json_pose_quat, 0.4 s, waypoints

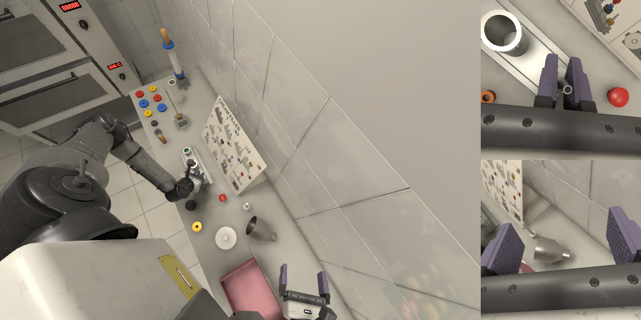R 251 -155 394, 77 54 -35, 57 -82 0, 94. L 248 363 126, 64 20 -74, 30 -95 0, 11. Base. Head 45 69. Camera 200 39 1010, 26 26 -93, 71 -71 0
{"right": {"position": [0.251, -0.155, 0.394], "rotation": [0.171, -0.783, -0.246, -0.545], "gripper": 0.094}, "left": {"position": [0.248, 0.363, 0.126], "rotation": [0.056, -0.922, -0.142, -0.357], "gripper": 0.011}, "base": [0.000, 0.000, 0.000], "head": [0.784, 1.200]}

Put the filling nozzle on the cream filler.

{"right": {"position": [0.251, -0.155, 0.395]}, "left": {"position": [0.248, 0.363, 0.121], "gripper": 0.000}, "head": [0.782, 1.200]}
